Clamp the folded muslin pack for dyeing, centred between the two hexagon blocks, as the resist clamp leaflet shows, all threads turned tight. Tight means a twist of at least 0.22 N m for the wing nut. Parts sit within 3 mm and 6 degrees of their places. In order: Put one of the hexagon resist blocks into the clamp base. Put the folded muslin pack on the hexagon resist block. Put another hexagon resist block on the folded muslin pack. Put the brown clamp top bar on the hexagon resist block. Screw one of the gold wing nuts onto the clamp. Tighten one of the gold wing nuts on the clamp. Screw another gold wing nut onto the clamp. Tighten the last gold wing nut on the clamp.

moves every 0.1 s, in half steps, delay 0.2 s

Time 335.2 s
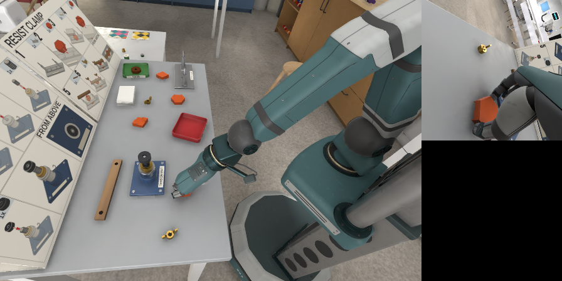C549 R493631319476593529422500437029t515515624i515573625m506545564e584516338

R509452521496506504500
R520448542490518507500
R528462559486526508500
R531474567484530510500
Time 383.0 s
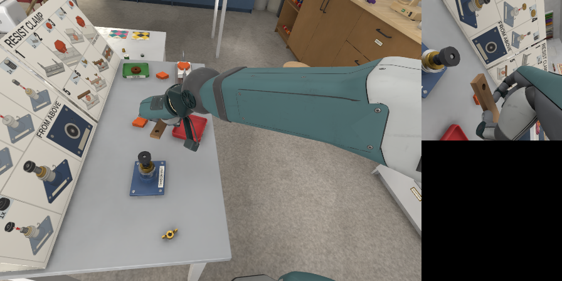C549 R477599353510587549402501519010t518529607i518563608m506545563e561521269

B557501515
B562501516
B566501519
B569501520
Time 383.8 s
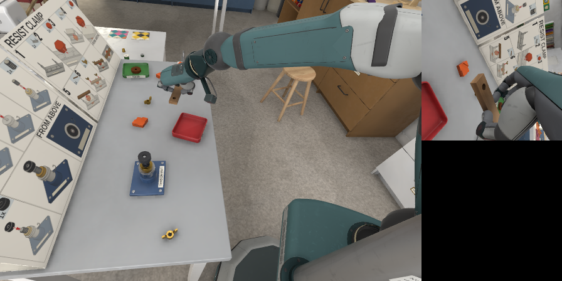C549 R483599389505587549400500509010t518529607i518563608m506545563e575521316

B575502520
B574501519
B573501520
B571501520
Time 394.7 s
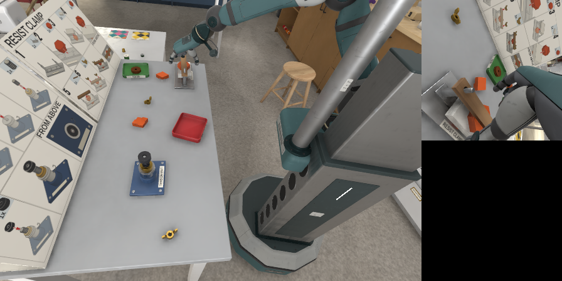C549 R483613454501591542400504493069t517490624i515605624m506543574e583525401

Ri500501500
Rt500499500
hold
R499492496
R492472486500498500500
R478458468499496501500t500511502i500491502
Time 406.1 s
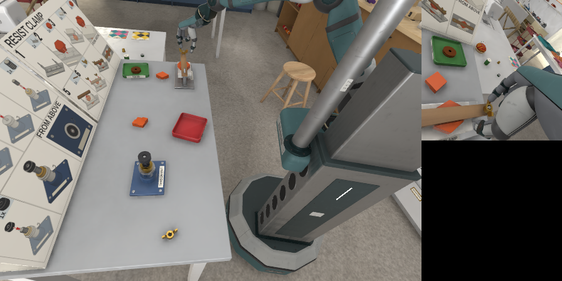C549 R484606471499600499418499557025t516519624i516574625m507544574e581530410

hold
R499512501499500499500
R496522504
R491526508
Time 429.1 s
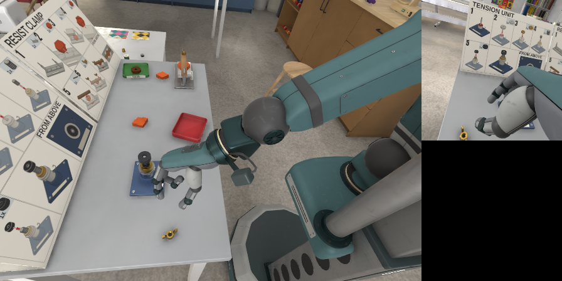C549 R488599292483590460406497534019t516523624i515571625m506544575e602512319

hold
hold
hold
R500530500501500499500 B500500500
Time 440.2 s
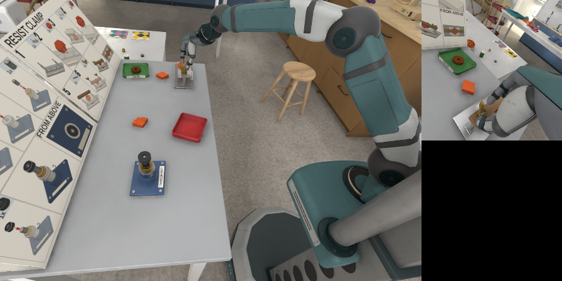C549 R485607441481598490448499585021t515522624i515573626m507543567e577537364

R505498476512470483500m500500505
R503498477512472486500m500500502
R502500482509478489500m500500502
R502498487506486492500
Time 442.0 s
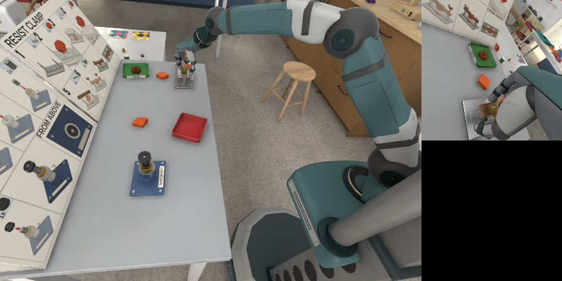C549 R485611437500600500425500566024t515519624i515574626m506543574e574540364

R518500522501504501500
R524500516500504500500
R527500508500504500500i499502499
R530500499
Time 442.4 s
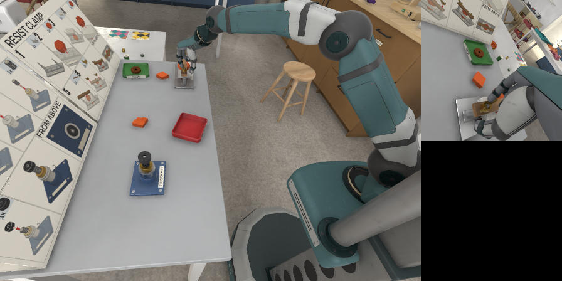C549 R487611441500600500426500568025t515519624i516574626m506543574e575540366

R527500491500502500500
R524498485i499497500
R516500479i500495500
R510500476500498500500i500494500
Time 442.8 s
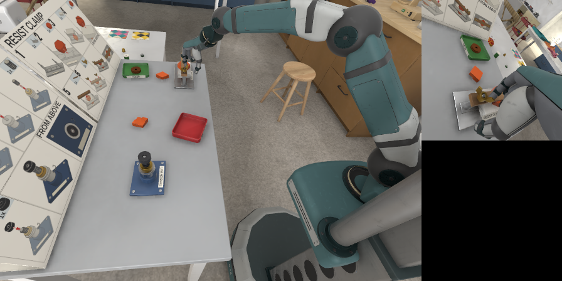C549 R492612440500600500428500569027t515519624i515579625m506543574e578536364

R501500475500496500500i501493500
R492500474i501493500
R482498478500496500500i501493499
R478500482499496499500
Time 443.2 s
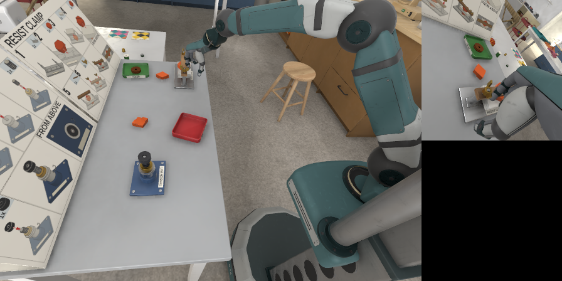C549 R494612436500600500427500568026t515519624i514577625m506543574e580533361

R475500491499496499500i501496500
R472500499500496500500i501499500
R473502506i501501501
R477502514i501503501
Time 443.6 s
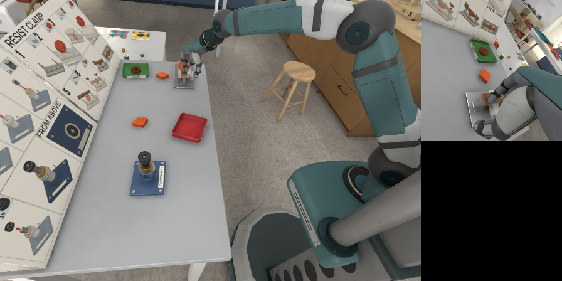C549 R490611434500600500425500566022t515519624i515569625m506543574e577535362

R484502521500500500500i500505501
R491502525500502500500i500506501
R499502525i499507501
R506500524500504500500i499508501
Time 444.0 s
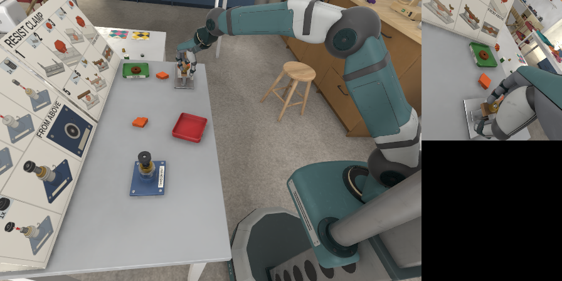C549 R485611437500600500425500566022t515519624i516569625m506543574e574539364

R515500522500504500500
R522500518500504500500i498506500
R527500511500504500500
R530498502
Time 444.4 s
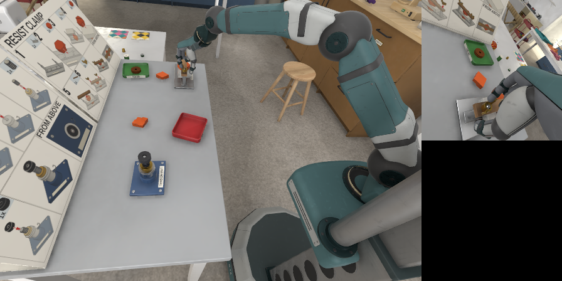C549 R487612441500600500426500568025t515519624i516575626m506543574e575540366

R527500494500502500500i499499499
R524498488i499497499
R519500482i500495499
R513498476i500494500
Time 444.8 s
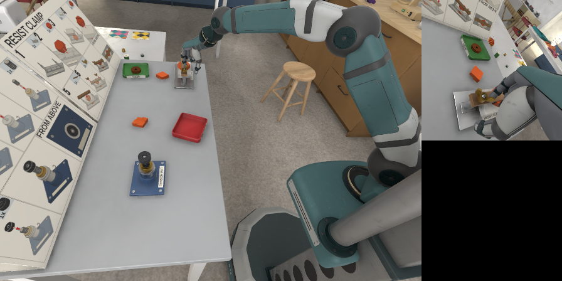C549 R492612441500600500427500569028t515519624i514581625m506543574e578536364

R502500473500498500500i501493500
R495500474500496500500i501492500
R485500478500496500500i502491500
R479498481500496500500
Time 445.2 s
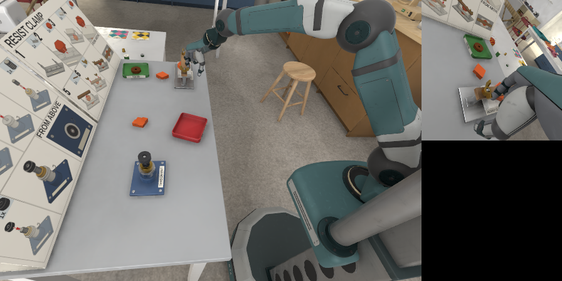C549 R494612436500600500427500568027t515519624i514579625m506543574e580533362

R475500488500496500500i502494499
R472500497500496500500i501498500
R473502506
R476502512i500503501
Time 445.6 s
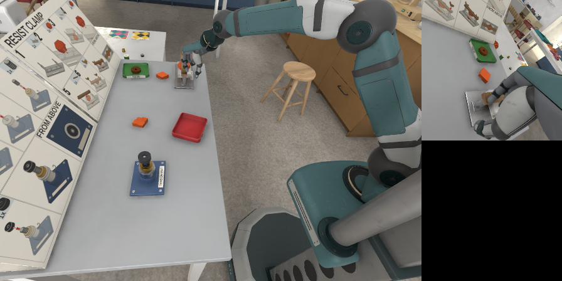C549 R490611434499600500425500566022t515519624i516569625m506543574e577535361

R481502518i500505500
R488502522i499506500
R498502527500502500500i499507501
R505500526500504500500i499508501
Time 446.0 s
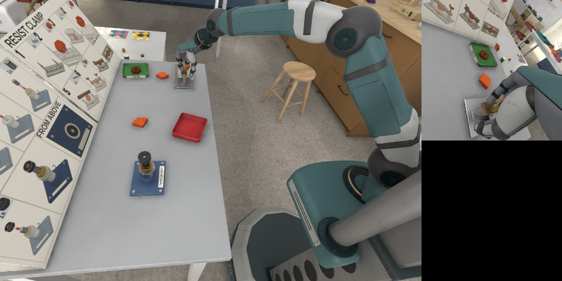C549 R486612436500600500425500566022t515519624i516568624m506543574e574539364

R514500523500504500500i499508501
R521500519500504500500i499507500
R527500513500504500500
R528500506500504500500i499503500
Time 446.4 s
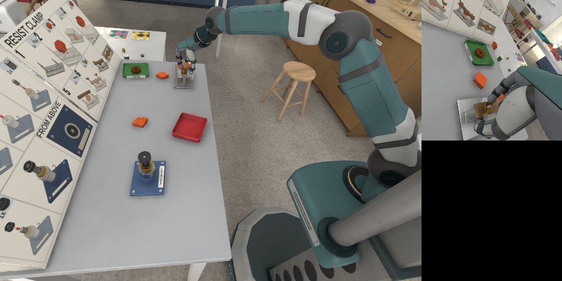C549 R487612440500600500426500567025t515519624i516575625m506543575e575540366

R528500495i499500500
R526500489i499498500
R522500482i499495500
R515498478i499493500
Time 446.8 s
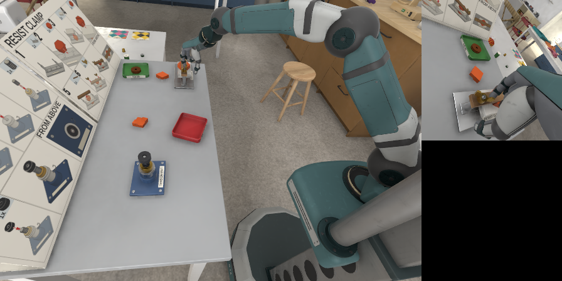C549 R492612441500600500427500569028t515519624i515581625m506543575e578537364

R505500476500498500500i500492500
R496500476500496500500i501491500
R488500476500496500500i502491500
R484498480500496500500
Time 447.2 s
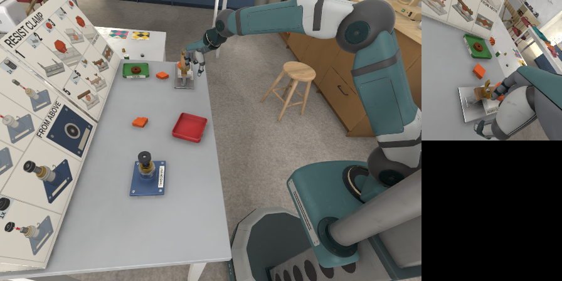C549 R494612437500600500427500568027t515519624i513579626m506543574e580533362

R486500488i502494499
R492500494
hold
Ri500502500
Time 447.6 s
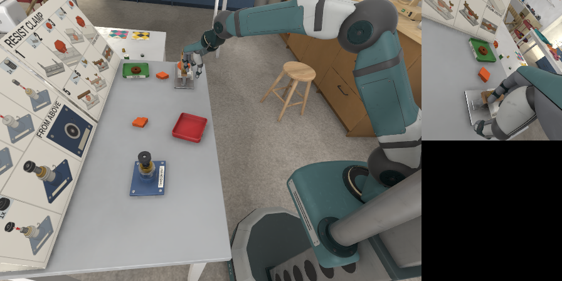C549 R492612434500600500426500567023t515519624i515570625m506543574e579533361

R496500498
R487500498500498500500i500504500
R480500500i500504501
R474502505500498500500i500505501
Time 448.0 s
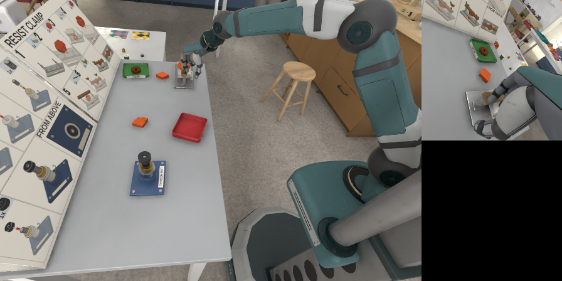C549 R491612433500600500425500567022t515519624i516570625m506543574e578534361

R477502511i500505501
R481502518
R487502524i500505500
R495502527500502500500i499506500
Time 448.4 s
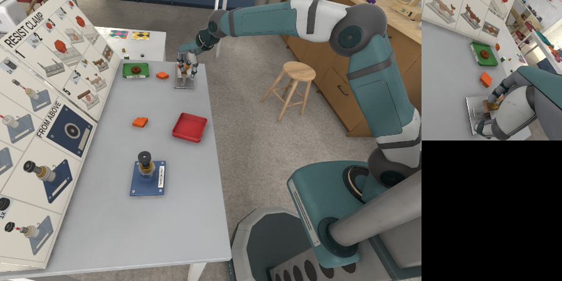C549 R486612435500600500425500566023t515519624i516572625m506543574e575538363

R504500527500504500500
R512500522500504500500
R518500519500504500500
R524500513500504500500
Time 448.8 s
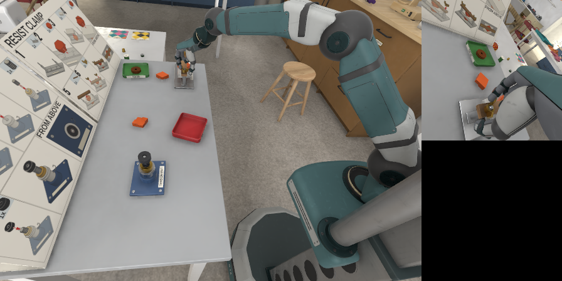C549 R486612440500600500426500567025t515519624i516575625m506543574e574541365

R530500508500504500500
R530500499i499500500
R527498491i499498500
R522500482i499496500
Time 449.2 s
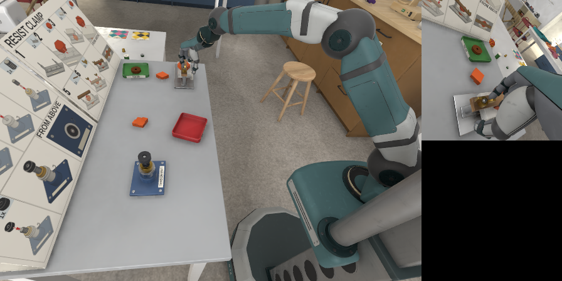C549 R490612442500600500427500569027t515519624i515579625m506543574e577538365

R516500479i499495500
R508500476500498500500i500493500
R498498474i501492500
R491500476500496500500i502491500
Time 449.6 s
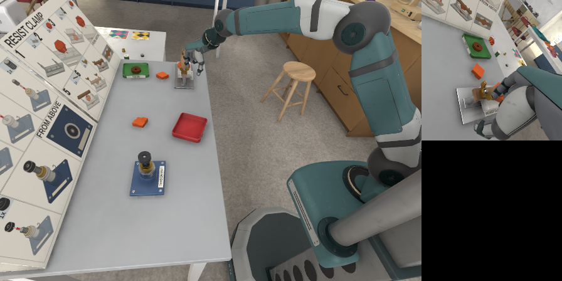C549 R494612438500600500427500569028t515519624i514580626m506543574e579534362

R484500480499496499500
R478500485499496499500i502493499
R472500491500496500500
R472500499i501499500
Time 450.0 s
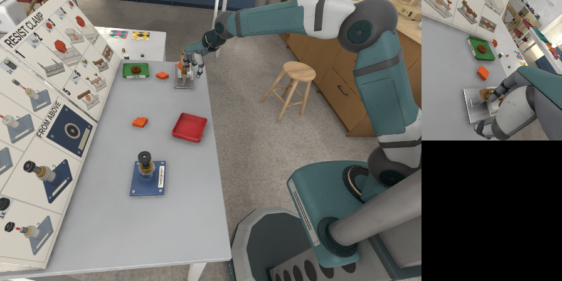C549 R492612434500600500426500567024t515519624i515572626m506543574e578534361

R474502508500498500500i500502500
R478502515i500504501
R484502521i500505501
R492502524500502500500i500507501
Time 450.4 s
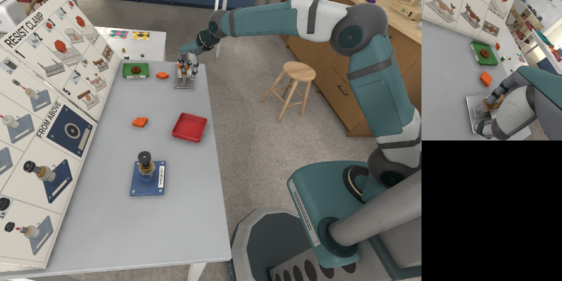C549 R487612435500600500425500566021t515519624i516568625m506543574e575538363

R499500525i499507500
R501492516504494496500i499508500
R500484503509486495500i498507500
R499478496510482493500i498506501
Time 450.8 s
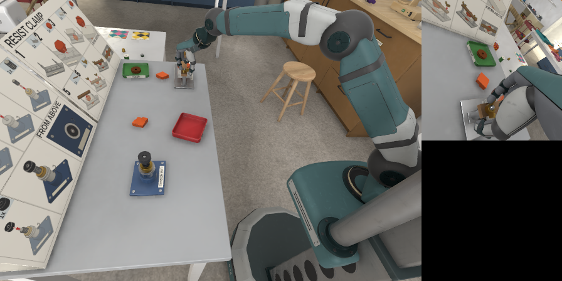C549 R485612439500600500425500566023t515519624i516571625m506543574e574541365

R500480494512480492500t500506500i499497500
R497488497512480492500t500510500i500488500
R499496499510482493500t500507500i501490500
R499500501510484493500i501496499m500500499
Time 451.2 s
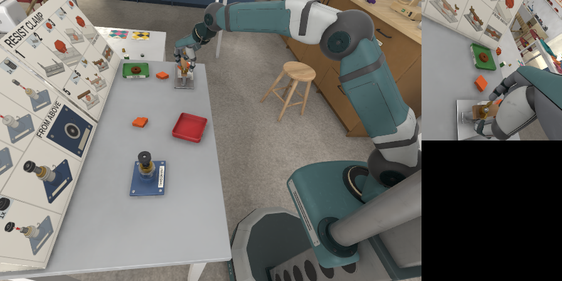C549 R485608439505600508417500556022t515522624i515575625m506543574e574540364

R499500501511482495500t500502500i500496500m500501500
R499500501511482495500t500501500i500496500
R500500500511484495500t500505499i500493499m500500498
R500500500511484495500t500501500i500499500m500499500
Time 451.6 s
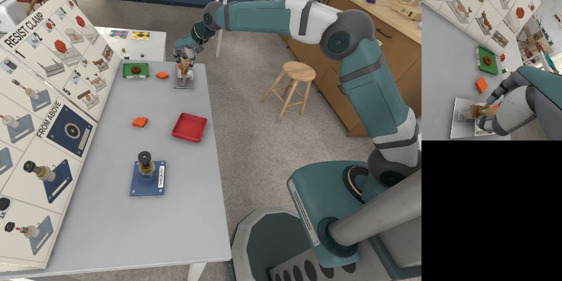C549 R485608439509598517410500545012t516528624i515566625m506544574e574540364

R499500501514482495500t500505499i500496499m500500499
R499500501517478495500t500499500i499500500m500500501
R499502501521474493500t500504499i501495499m500500499
R499502501526474495500t500498501i500502501m500500501
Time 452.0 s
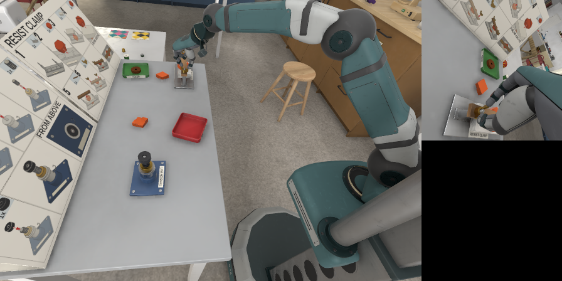C549 R485608440510596528406500533006t516531624i516562625m506543573e574539363

R499502501526474495500
R500502500527476496500
R500502500526478498500
R501502501516486499500
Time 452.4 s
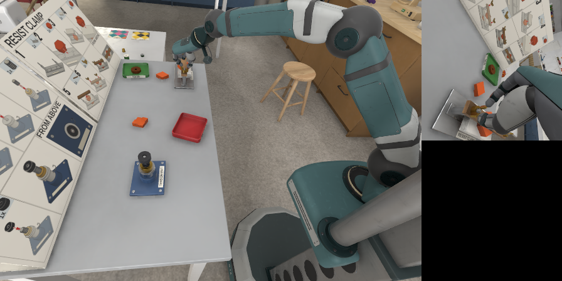C549 R484608441507589546401500515008t516530624i516563626m506543574e575536361

hold
R500500500500500500500
R500498500
hold
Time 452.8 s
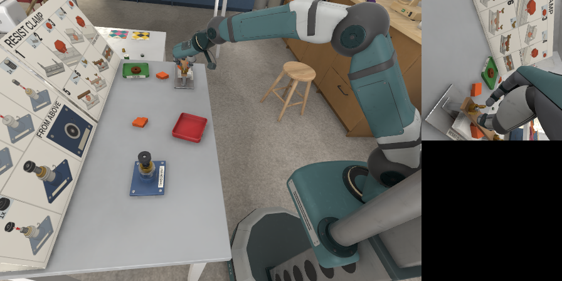C549 R484609441503584555400500507009t515530624i516563626m506543574e576535360

hold
R500510497513490499500
R502518496523482498500
R500522497518486499500
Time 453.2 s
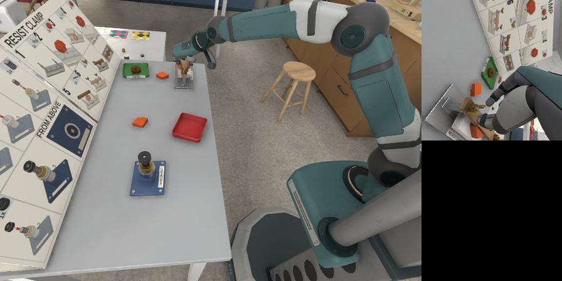C549 R484609441502582557400500504009t516530624i516563626m506543574e576535360

R500520500
R500516500
R500510500497502500500t500501500
R500504500492506500500
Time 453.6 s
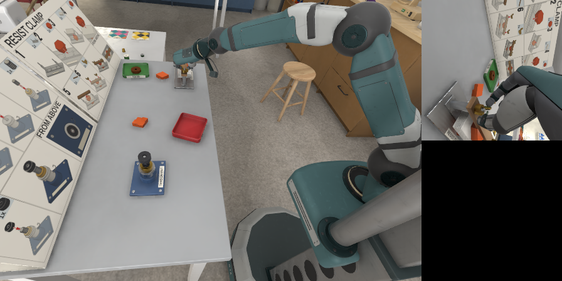C549 R484613441499577564400500498010t514529625i516563626m506543574e576535360

R500502503484510501500
R498498504482514501500t502502500
R498498504482514501500
R498498504482514501500t503502500
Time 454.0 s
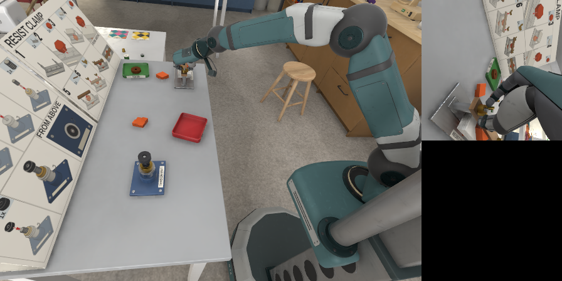C549 R484613442503583556400500505010t513529625i516563626m506543574e575536361

R500498503483514502500t503502499
R500498503483514502500t503503499
R500498503483516502500t503503499
R498498504480520505500t503503499
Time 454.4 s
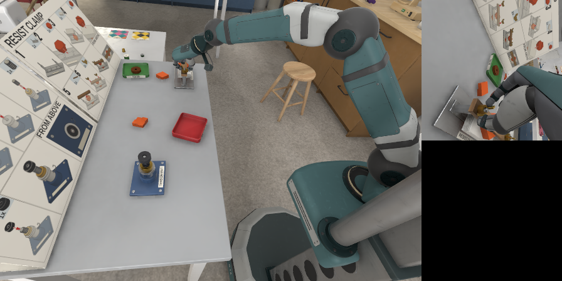C549 R484613442507589545401500515010t514529624i516563626m506543574e574539363

R498496504479526507500
R500496506476528506500
R500496506477528508500
R500496506479530509500t504504500
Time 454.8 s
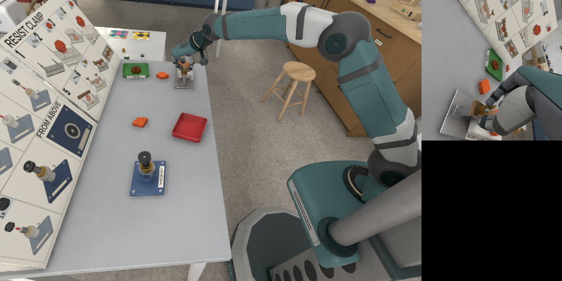C549 R484613442510595529405501531010t514529624i516563626m506543574e572542365

R501496504480530511500
R501496504481528509500t504505500
R501496504483528511500
R500496506483528511500t505505499i499500499
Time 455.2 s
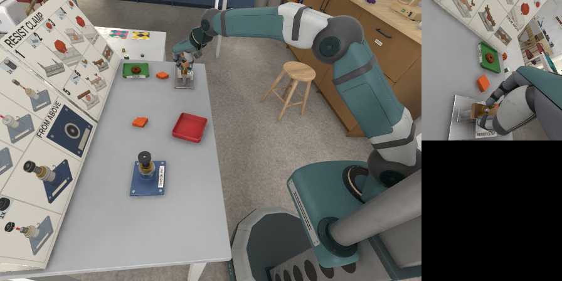C549 R484613442508599513413500550010t514528625i516564626m506543574e572544367

R501498504484530512500
R501498504486530514500t506506498
R501496504486530514500t506507498
R503498503486528514500t507507498
